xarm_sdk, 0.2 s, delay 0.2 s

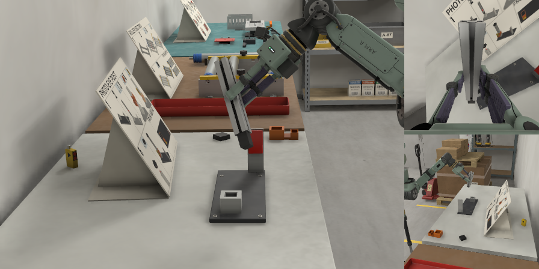R 721 42 251, 71 -21 -67, -63 -61 -48, 29. Base. Camera 1157 1351 583, -25 -92 -29, -96 27 -4
arm.set_servo_cartesian([720.6, 41.6, 251.4, -144.4, -34.6, -67.8])
arm.set_gripper_position(209)
base.move(0.0, 0.0, 0.0)

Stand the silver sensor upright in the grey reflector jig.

arm.set_servo_cartesian([734.7, 75.1, 240.7, -149.8, -50.1, -55.4])
arm.set_gripper_position(118)
